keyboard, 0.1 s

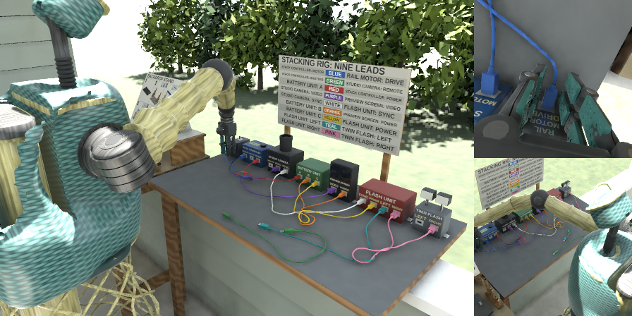R -59 689 1766, 1 100 0, -67 1 74, 30. Base. Camera 739, -1 38 92, 100 2 0

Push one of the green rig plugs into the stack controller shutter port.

> a3 r8 s3
